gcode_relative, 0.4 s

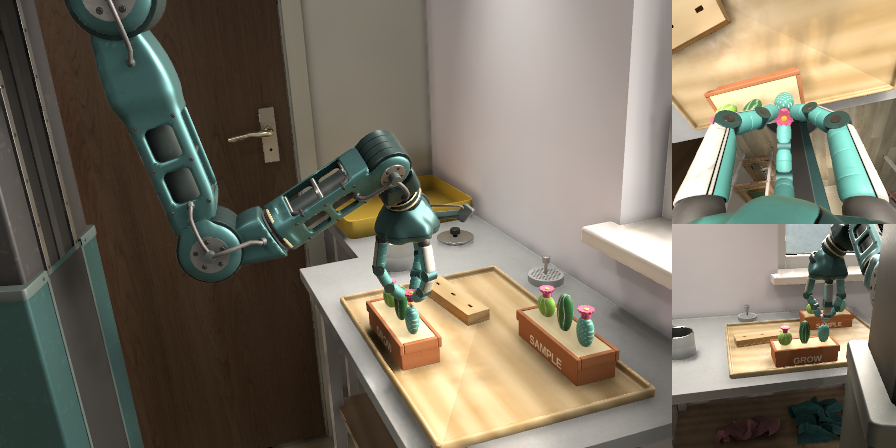R 421 108 130, 0 0 -100, -44 -90 0, 16, tips 0 -16 152, 14 8 152, -14 8 152. Base. Camera 374 -842 595, -6 94 -34, 100 3 -9

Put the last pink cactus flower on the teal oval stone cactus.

G91 G1 X-0.2 Y0.2 Z-8.0 A0.0 B0.0 C0.0 S1.6
